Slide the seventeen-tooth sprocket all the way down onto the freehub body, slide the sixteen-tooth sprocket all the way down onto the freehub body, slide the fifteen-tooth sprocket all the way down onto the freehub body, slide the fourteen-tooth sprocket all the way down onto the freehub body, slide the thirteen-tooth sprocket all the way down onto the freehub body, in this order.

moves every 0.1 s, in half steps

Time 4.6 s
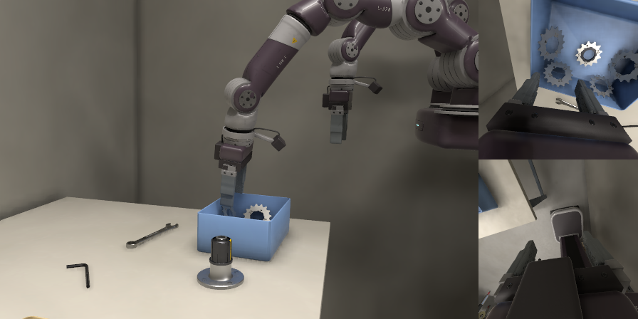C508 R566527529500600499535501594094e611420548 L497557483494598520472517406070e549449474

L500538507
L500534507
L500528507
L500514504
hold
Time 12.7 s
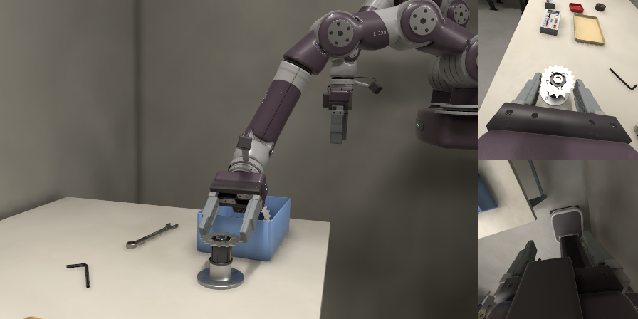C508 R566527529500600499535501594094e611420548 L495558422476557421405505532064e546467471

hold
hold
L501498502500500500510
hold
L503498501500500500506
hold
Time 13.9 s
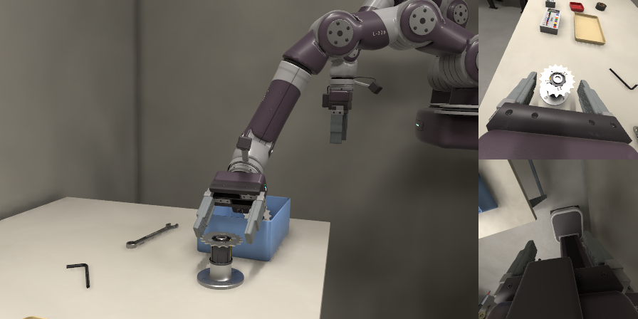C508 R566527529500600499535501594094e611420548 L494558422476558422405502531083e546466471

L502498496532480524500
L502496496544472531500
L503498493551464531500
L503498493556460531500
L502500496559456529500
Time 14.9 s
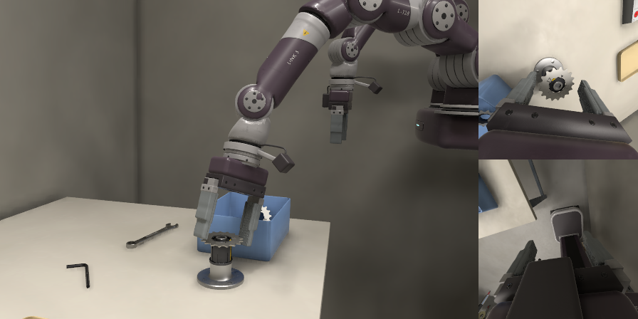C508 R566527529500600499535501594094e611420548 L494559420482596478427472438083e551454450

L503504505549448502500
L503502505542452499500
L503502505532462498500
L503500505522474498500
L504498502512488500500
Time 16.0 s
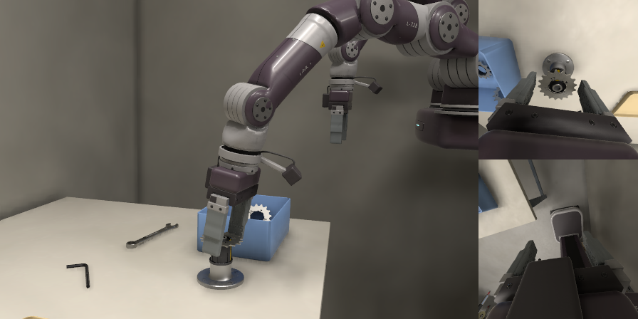C508 R566527529500600499535501594094e611420548 L494561420485599506459500409083e552461441

L496494505
L497494507
hold
hold
L503496501500500500478
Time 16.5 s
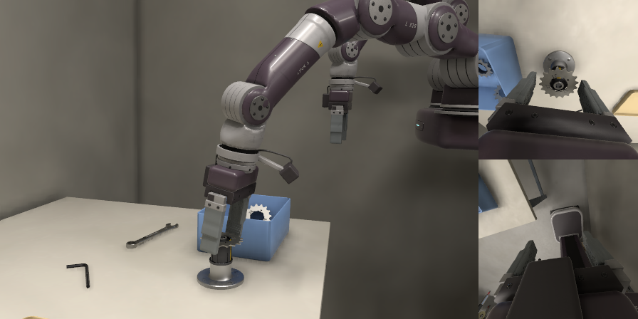C508 R566527529500600499535501594094e611420548 L493560421485599506459500409083e552461442

hold
hold
L503498501
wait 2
L504492502500494500500
L504488502500484500500
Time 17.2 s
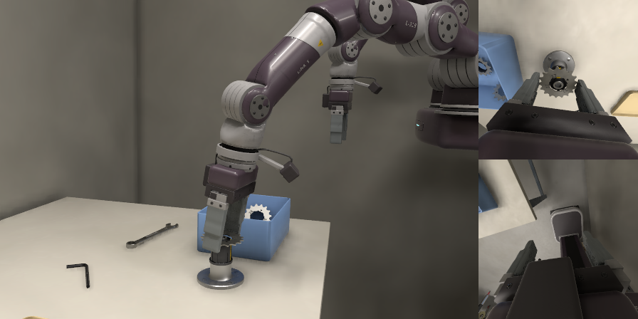C508 R566527529500600499535501594094e611420548 L493560421485599506461500408070e552460442

L503490501500464500500
L503496501499446498500
L501496502497432499500
L503496501497426499500
L503496501499428498500
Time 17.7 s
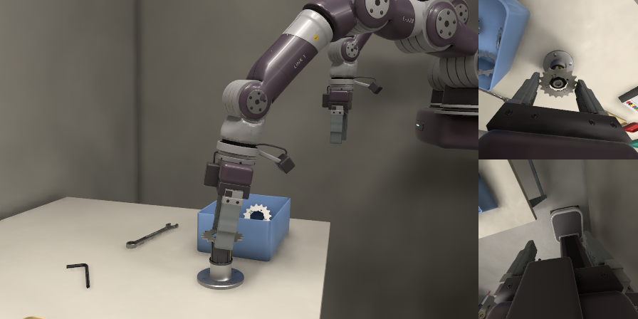C508 R566527529500600499535501594094e611420548 L494559421486599496517499402070e551458445

L503496501499432498500
L503496501499450498500
L503498501499468498500
L501498502500482500500
hold
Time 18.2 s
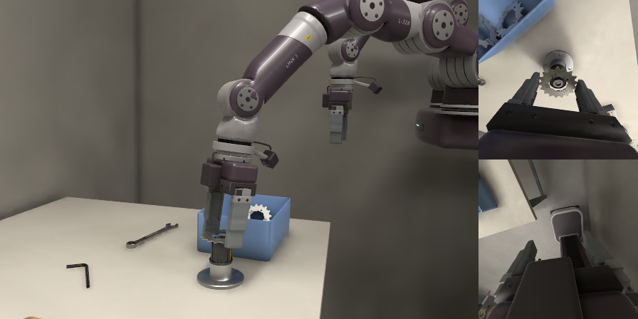C508 R566527529500600499535501594094e611420548 L493559421490599491550498413070e550459447

L504496502500498500500
L504496502500498500500
hold
hold
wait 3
L503500501500502500500
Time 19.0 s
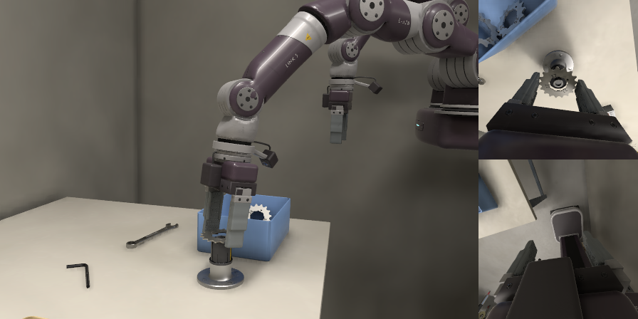C508 R566527529500600499535501594094e611420548 L493559421490599491550498414070e550459447

L503502501
L502502499
L503502501
L503502501
L504502502
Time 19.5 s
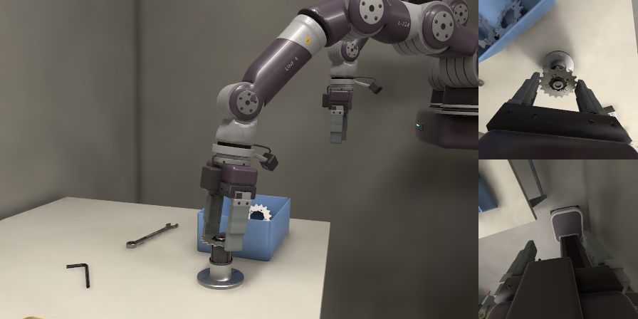C508 R566527529500600499535501594094e611420548 L493560421490599492550498413070e550460447

L503502501
L503502501500496500500
L503502501500494500500
hold
hold
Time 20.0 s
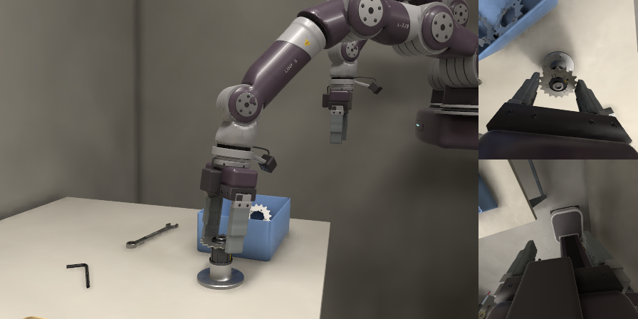C508 R566527529500600499535501594094e611420548 L493561421490599491552498415070e550461447

L503498501498502501500
hold
L503498501
hold
L503498501
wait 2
L503504501
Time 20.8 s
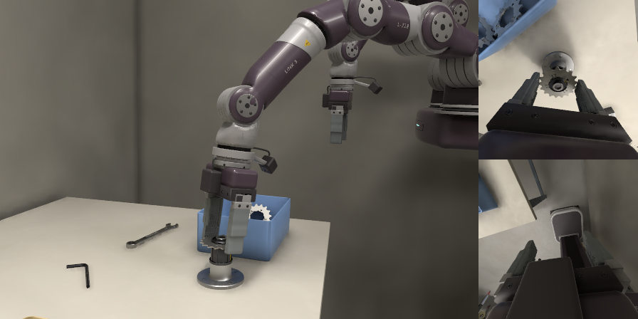C508 R566527529500600499535501594094e611420548 L493562421490599491551497414070e550461447

L503512501
L503518501
L503520501
L503520501
L503518501
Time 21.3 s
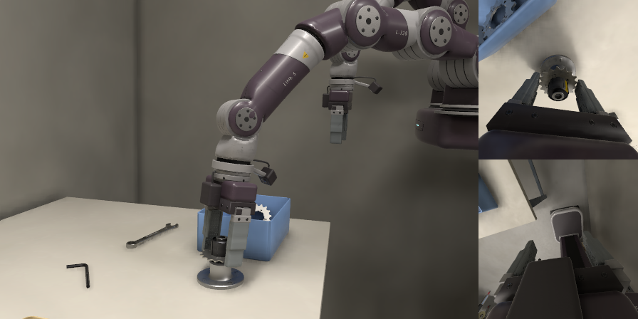C508 R566527529500600499535501594094e611420548 L493567421490599491551497414070e549465446

L503510501
L503506501
hold
hold
L503498501500500500506
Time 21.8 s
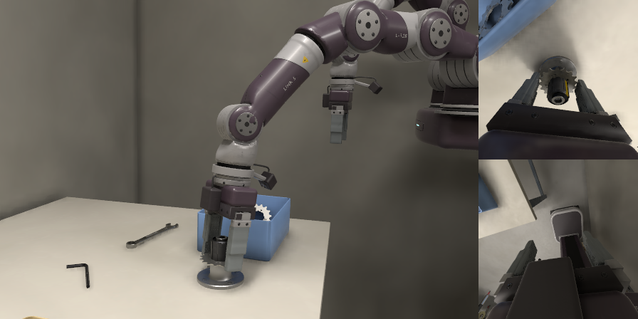C508 R566527529500600499535501594094e611420548 L493569421490599491551498414070e549467446

hold
L503498501500500500510
L503498501498500501506
hold
hold
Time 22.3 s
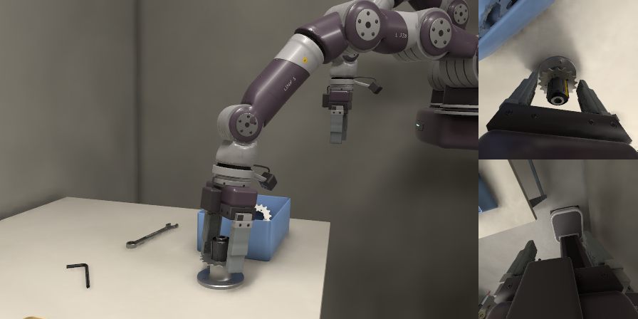C508 R566527529500600499535501594094e611420548 L493569421489599491551497414077e549467446

hold
hold
L506476506502498499500
L511452514505494497500
L522434538513486494500
L532432565521478491500
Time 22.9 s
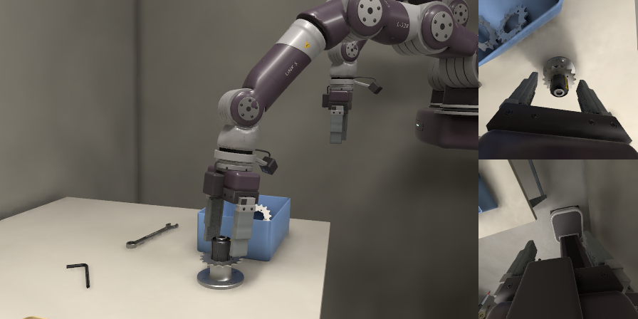C508 R566527529500600499535500594094e611420548 L495561424492600494555500417077e550459447

L537438590528472489500
L538454606533470485500
L534470616535470484500
L532486620535470484500
L532500622535472484500
